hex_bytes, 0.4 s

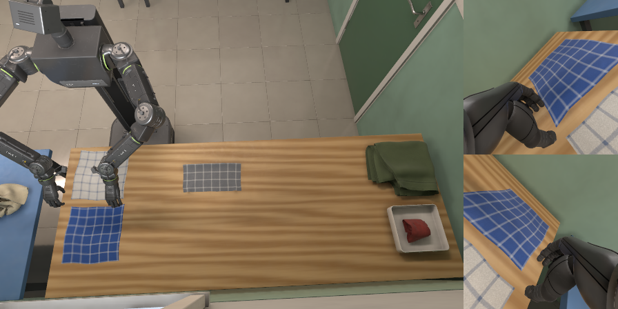R -791 1356 342, 0 100 0, 7 0 -100, 44, tips 12 11 105, 18 67 105, 3 67 105, -11 68 102, -24 70 92. L -543 1356 341, 0 100 0, 4 0 100, 43, tips 12 -11 104, 18 -67 105, 3 -67 105, -11 -68 102, -23 -69 92. Base. Camera 2217, 0 92 38, 100 0 0

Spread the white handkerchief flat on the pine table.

8A15C98547C78207F27BA7FE8138008017F18008008008008007F18007FF7F3800892A4785783681D81D76A80080080080180F80080080080080080F800800800800800800800
